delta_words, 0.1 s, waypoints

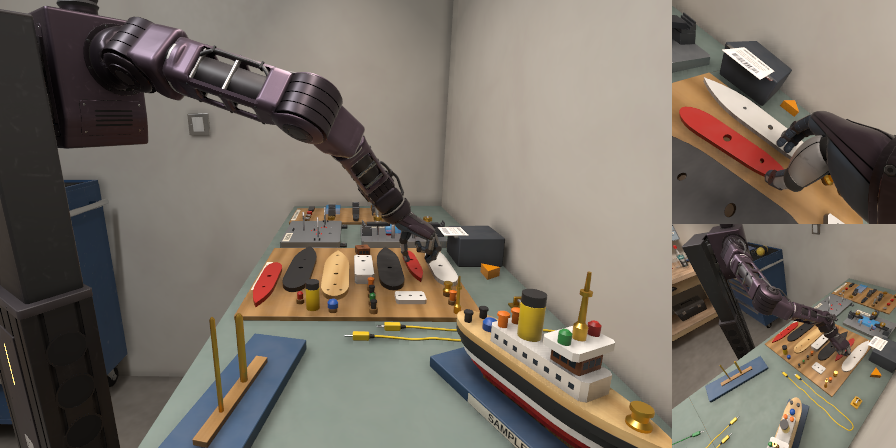R 182 305 845, 2 99 12, 100 -2 -2, 33, tips 13 16 105, 19 62 106, 5 62 105, -8 34 55, -18 33 50. Base. Camera 357, 0 26 97, 100 1 0

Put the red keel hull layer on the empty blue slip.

R down 9 near 1t500501500i500500500m500500500r500500500l501500499 B500500500
